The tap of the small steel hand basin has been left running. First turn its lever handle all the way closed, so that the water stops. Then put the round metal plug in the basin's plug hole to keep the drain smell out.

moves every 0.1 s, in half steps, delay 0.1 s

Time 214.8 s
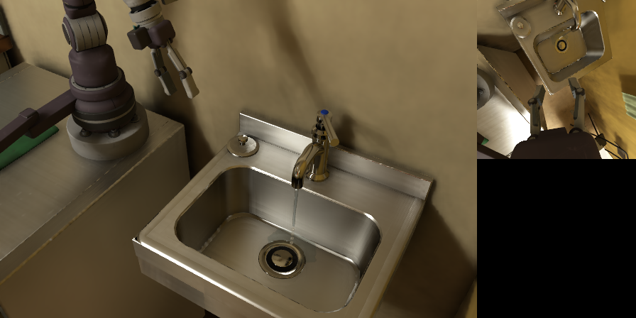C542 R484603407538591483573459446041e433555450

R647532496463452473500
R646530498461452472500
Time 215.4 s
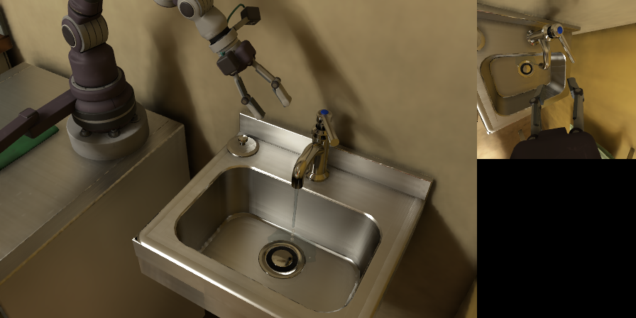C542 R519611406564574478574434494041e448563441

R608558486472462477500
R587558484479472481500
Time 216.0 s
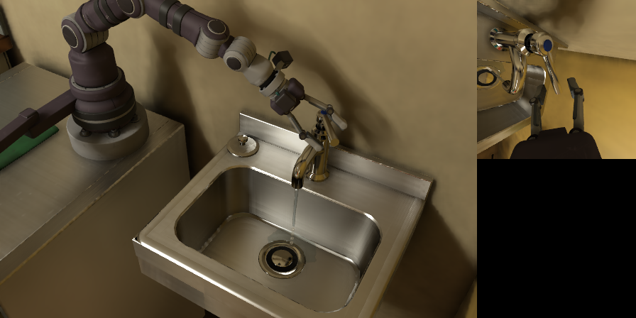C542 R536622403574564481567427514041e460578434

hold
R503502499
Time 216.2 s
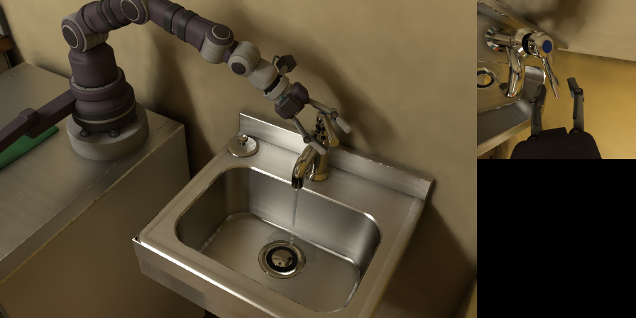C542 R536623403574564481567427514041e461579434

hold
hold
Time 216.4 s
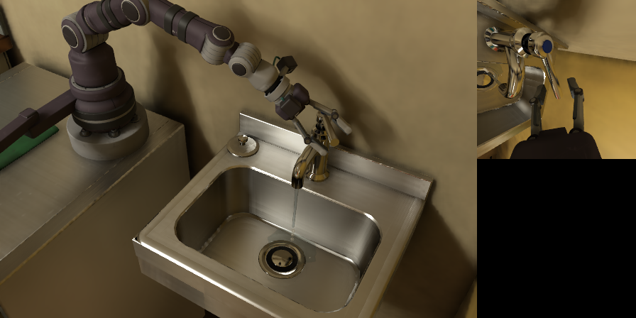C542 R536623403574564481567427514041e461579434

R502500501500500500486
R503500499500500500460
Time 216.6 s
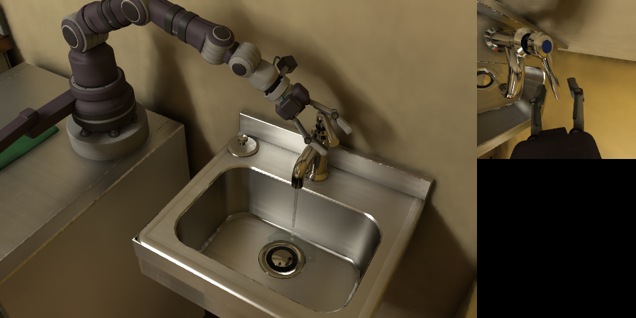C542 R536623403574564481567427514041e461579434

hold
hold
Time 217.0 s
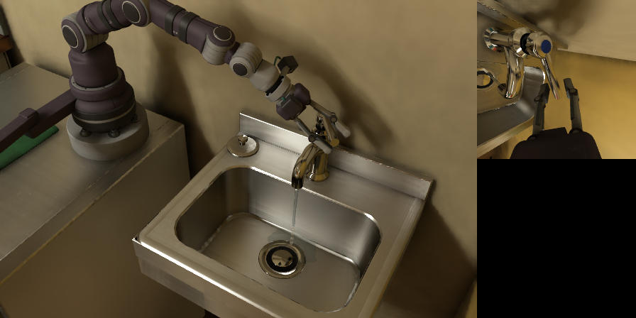C542 R536623403574564481567427514019e461579434

hold
hold
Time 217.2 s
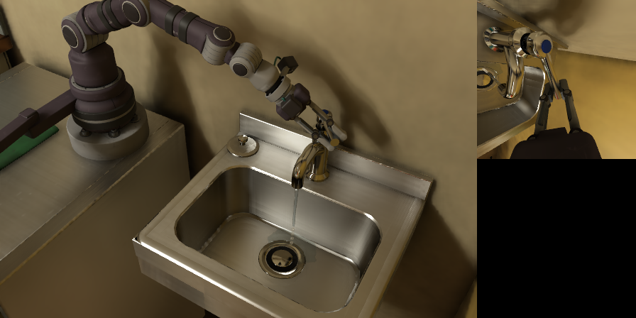C542 R536623403574564481567427513012e461579434

hold
R497498501501502498500
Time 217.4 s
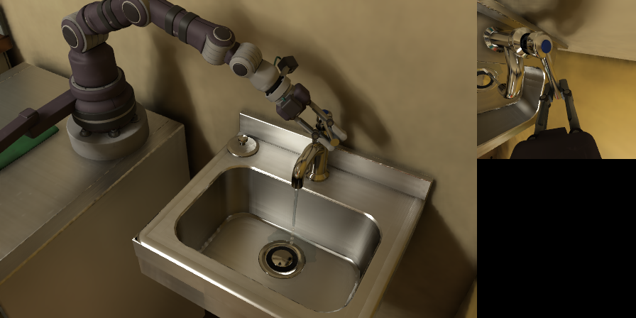C542 R536623403574564481567427513012e461579434

R489498502508510497500
R478498502517520496500
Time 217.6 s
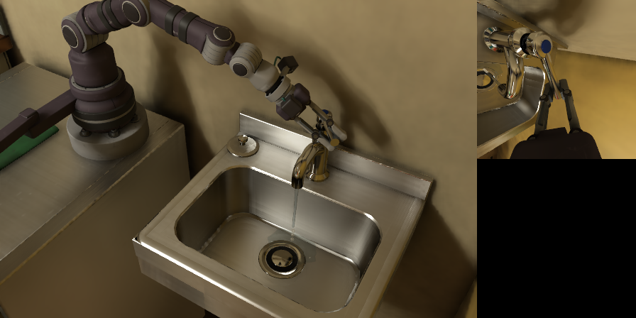C542 R536623403574564480567427512012e461579434

R466498506524526494500
R460498508529530492500
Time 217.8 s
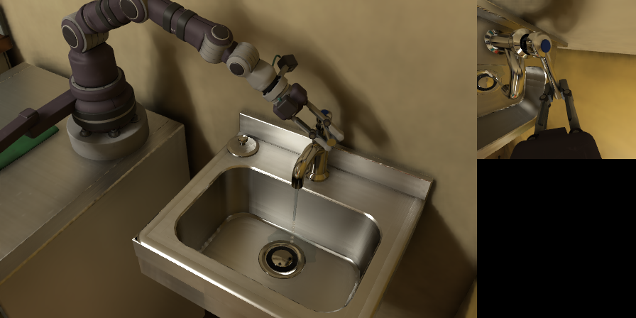C542 R534623403574564478566425503012e459576434

R458498514530532490500
R459500517529532492500
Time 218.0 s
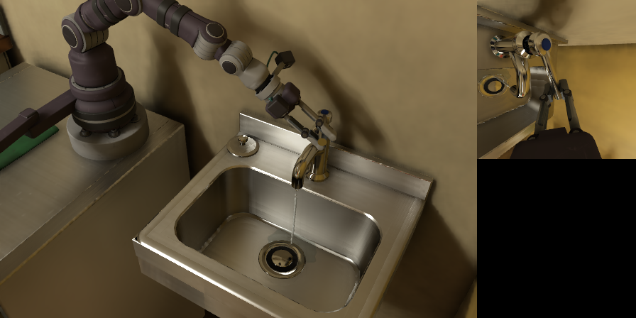C542 R531623403573564477564423491012e457573435

R468500518524528492500
R475498514519520494500
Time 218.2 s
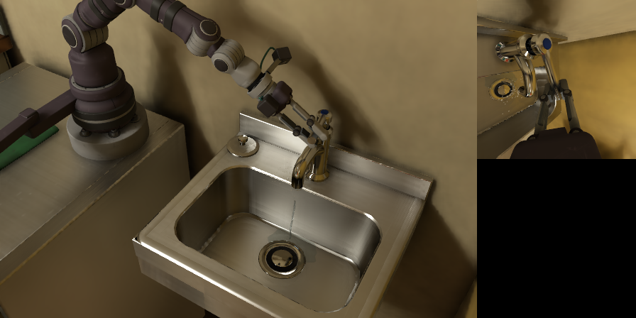C542 R528623405573564475561423479012e455571435

R485498511
hold
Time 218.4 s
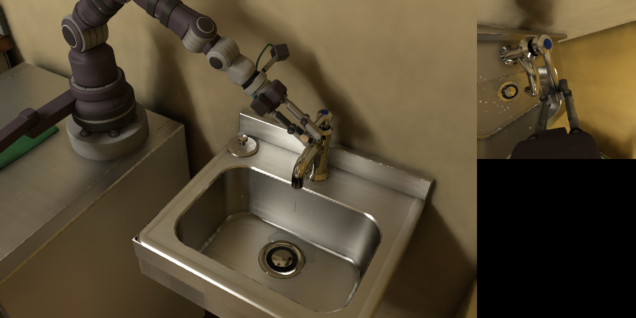C542 R526623405572564474558423474012e455570436

hold
hold
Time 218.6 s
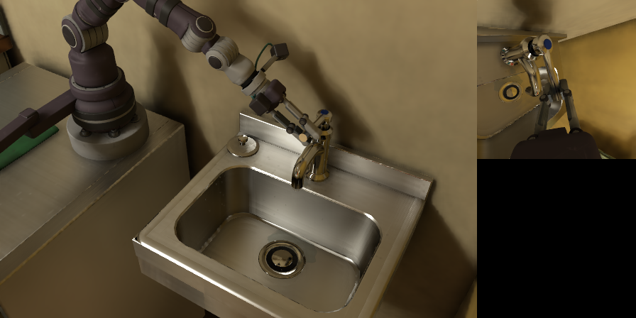C542 R526623405572564474558423473012e455570436

hold
R500500500500500500500
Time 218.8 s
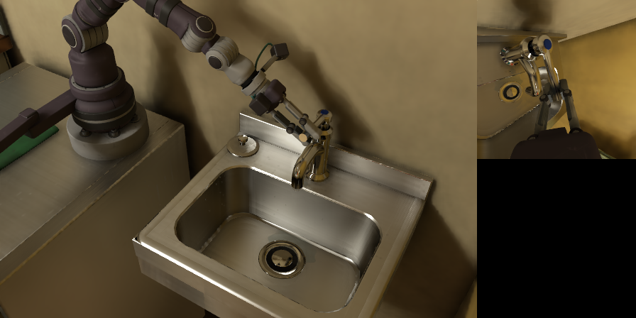C542 R526623405572564474558423473012e455570436

hold
hold
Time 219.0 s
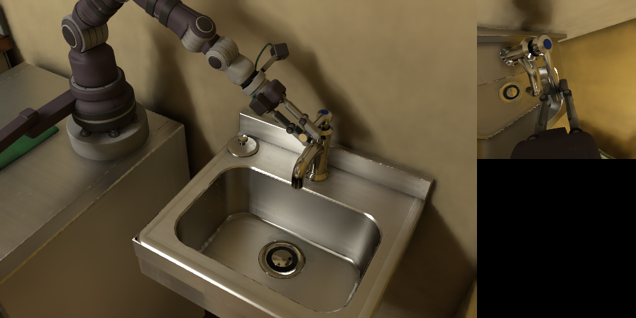C542 R526623405572564474558423473012e455570436

hold
hold
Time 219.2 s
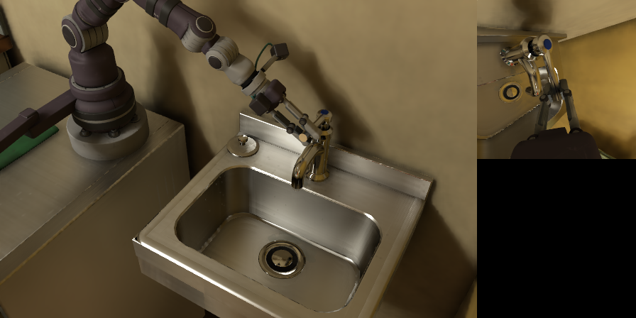C542 R526623405572564474558423473012e455570436

hold
hold
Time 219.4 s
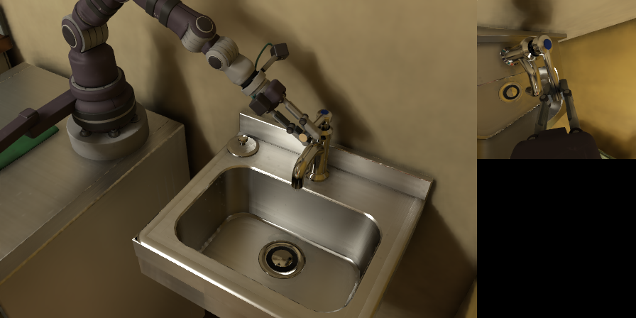C542 R526623405572564474558423473012e455570436

hold
R500500500500500500514
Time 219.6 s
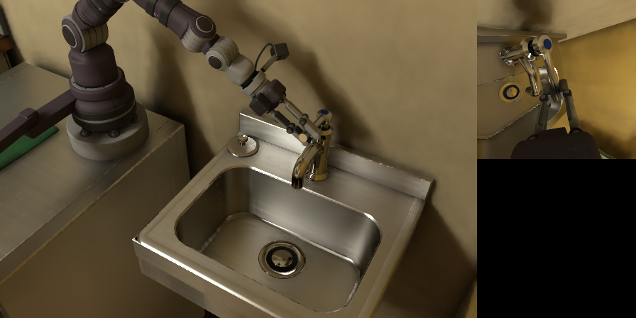C542 R526623405572564474558423473012e455570436

hold
hold
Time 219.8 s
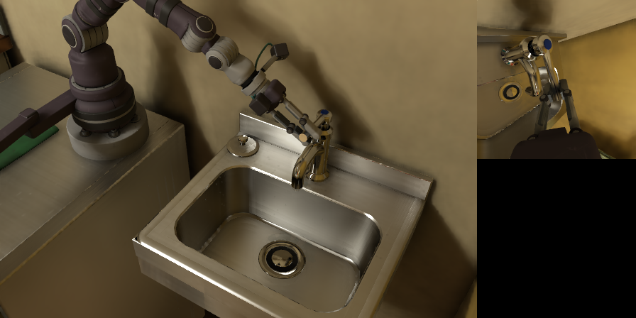C542 R526623405572564474558423473015e455570436

hold
hold
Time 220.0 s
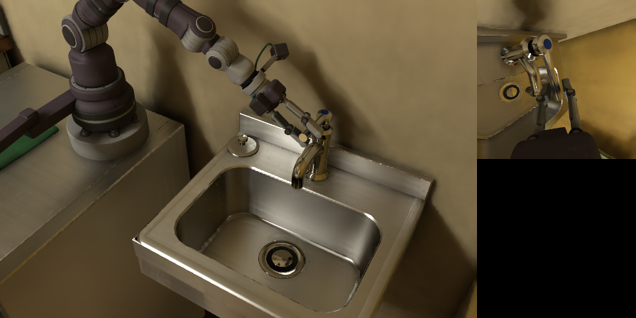C542 R526623405572564474558423473026e455570436

hold
R497498501502502501514
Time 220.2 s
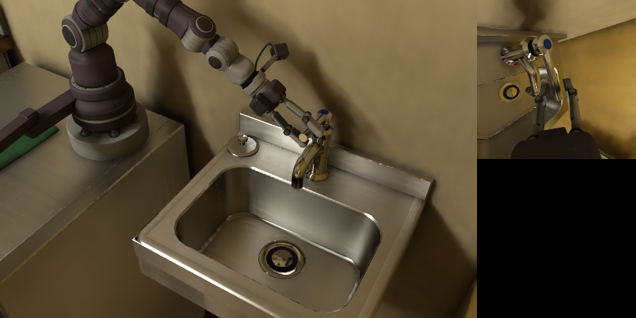C542 R526623405572564474558423473027e455570436

R482486508509506499500
R466472517520510499500
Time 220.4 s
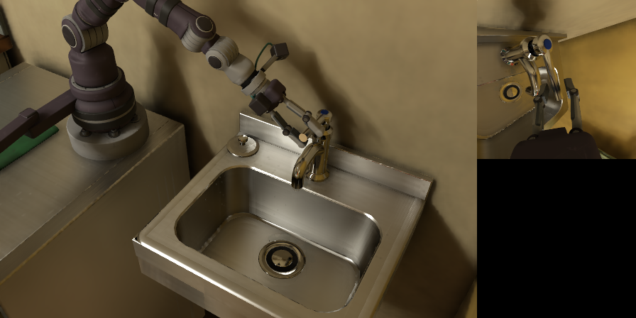C542 R526623406572564474558424472037e454569436

R447464527535518498500
R436468533548524499500
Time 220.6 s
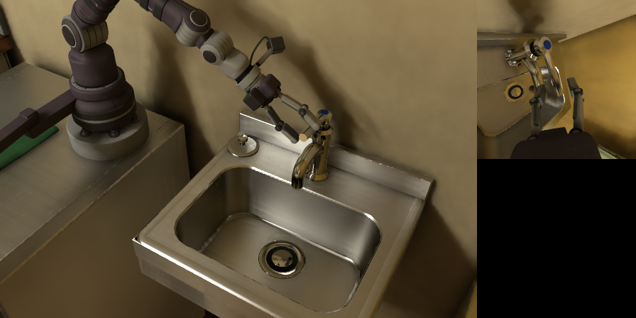C542 R522620407571566476557426464040e451566437

R432490545556530500500
R432516555560532499500
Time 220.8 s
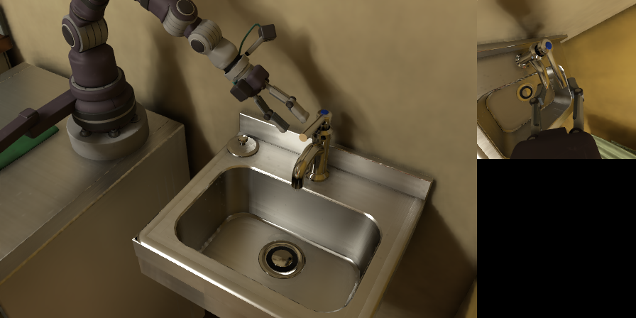C542 R515618412570570482552434445040e446563439

R436546566562534500500
R439568571563534498500
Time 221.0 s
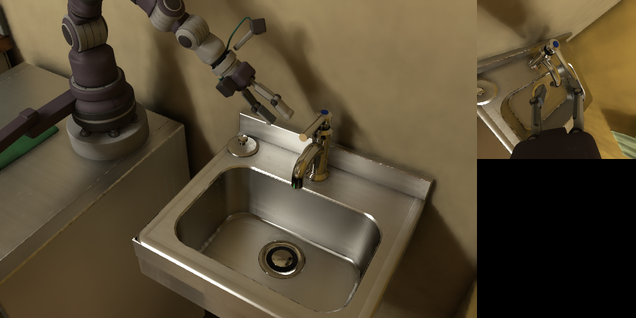C542 R511620415569571486547442434040e443561440

R441580576563534498500
R441584576562532500500
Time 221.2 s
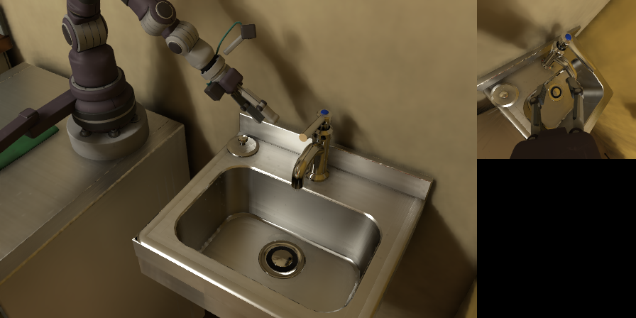C542 R506627421568573492540454420040e442560440

R444582573560532499500
R448578570558530501500
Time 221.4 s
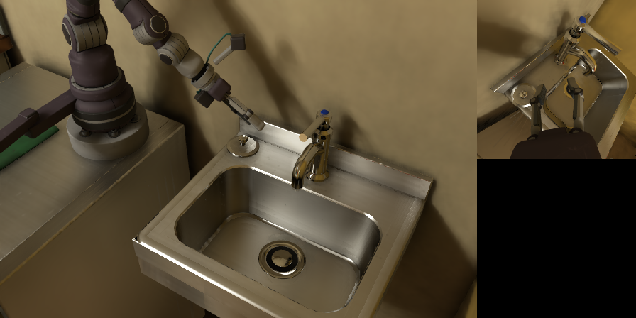C542 R501635429568574500530472409040e442561438

R455570562551528500500
R460560553543522499500
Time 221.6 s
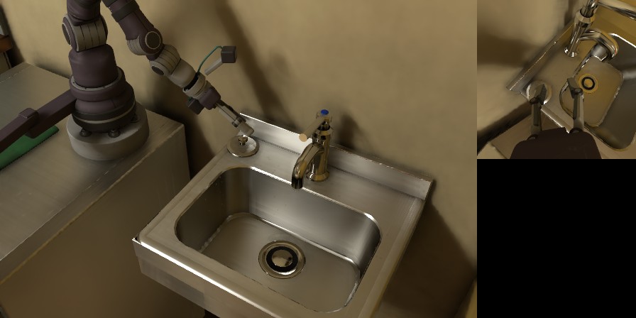C542 R497641434568573506523486404040e443563435

R469546542534518500500
R478534530524512498500
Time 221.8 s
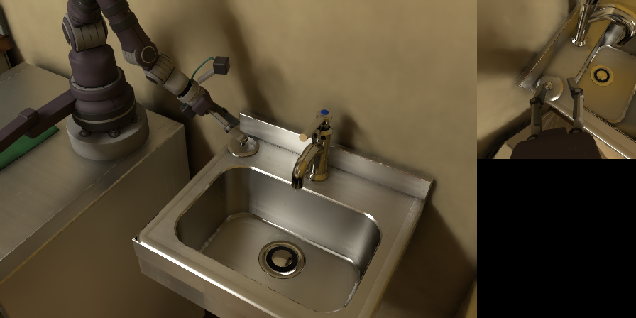C542 R495644437568572508519493402040e444566432

R487520517515508499500
R493510508
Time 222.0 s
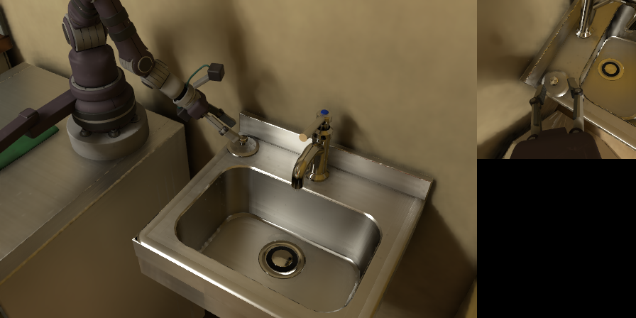C542 R493646438569572510516499401040e445568429

hold
hold
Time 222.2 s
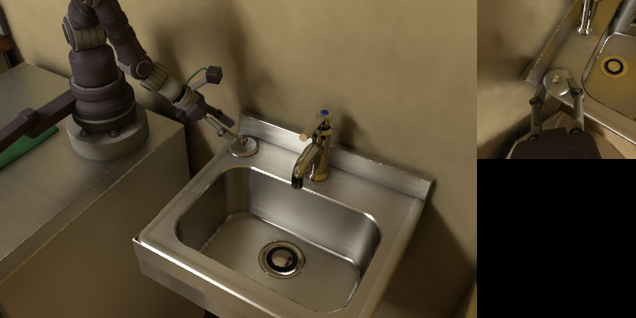C542 R493646439569572511515500401040e445569429

hold
R514514503
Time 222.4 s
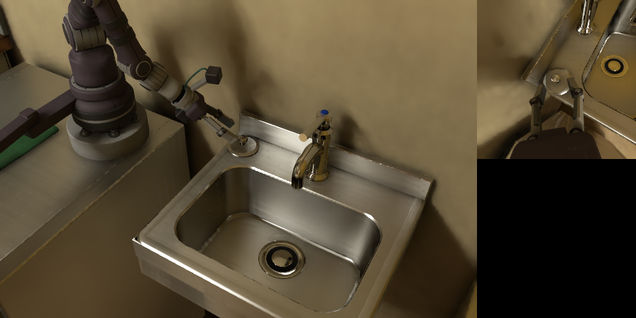C542 R493646439569572511516500401040e445569429

R528528506
R536536507
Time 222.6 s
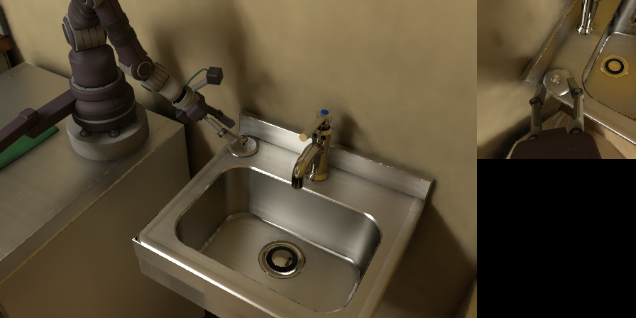C542 R496649439569572511516500401040e447570428

R531534508
R521524506
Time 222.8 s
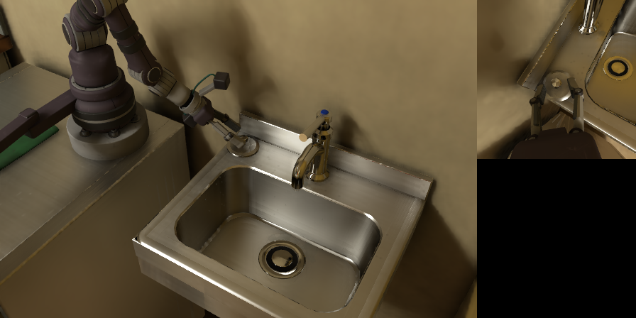C542 R498652440569572511516500401040e450573427

hold
hold
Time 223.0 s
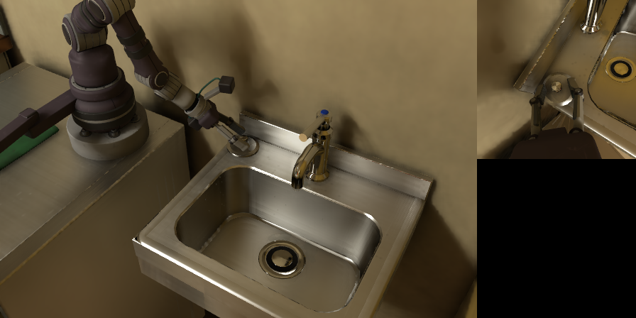C542 R499653440569572511516500401040e451575427

R500500500500500500460
hold
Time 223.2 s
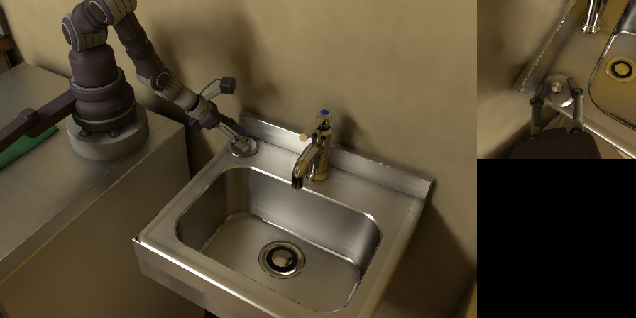C542 R499653440569572511516500401040e451575427

hold
hold
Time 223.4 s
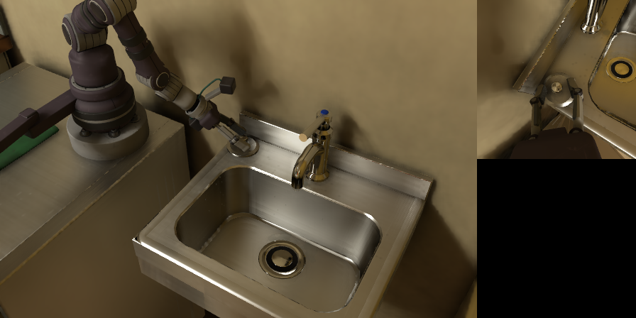C542 R499653440569572511516500401029e451575427

hold
hold
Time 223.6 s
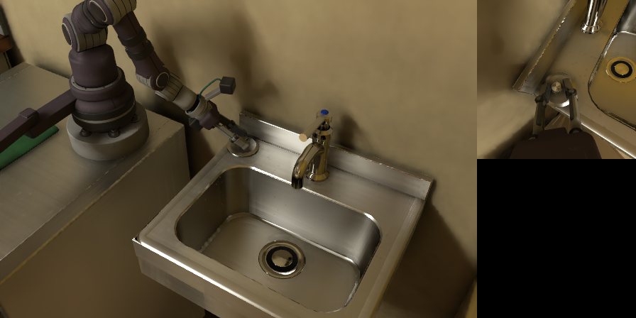C542 R499653440569572511516500401020e451575427

hold
hold
